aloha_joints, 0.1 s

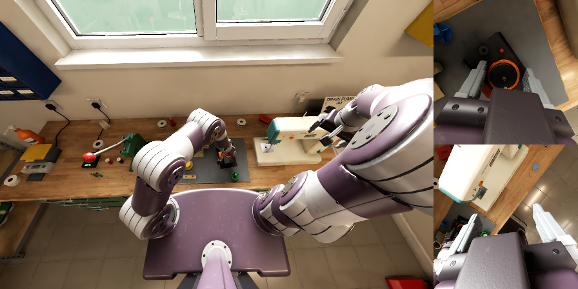R joints 43 -6 2 125 0 40 0, 303 -412 441, 24 -21 -95, -68 -73 -1, 94. L joints -36 41 45 75 -4 -3 4, 438 -87 88, 29 -22 -93, -59 -81 0, 67. Torso joints 883. Base. Camera 9 -3 883, 52 -1 -86, -2 -100 0
[-0.629, 0.717, 0.787, 1.309, -0.066, -0.048, 0.066, 0.72, 0.743, -0.101, 0.034, 2.185, 0.007, 0.699, 0.001, 1.00, 0.883, 0.000, 0.000, 0.000]

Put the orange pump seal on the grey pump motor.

[-0.626, 0.720, 0.788, 1.303, -0.061, -0.046, 0.059, 0.78, 0.742, -0.100, 0.034, 2.184, 0.006, 0.700, 0.003, 1.00, 0.883, 0.000, 0.000, 0.000]
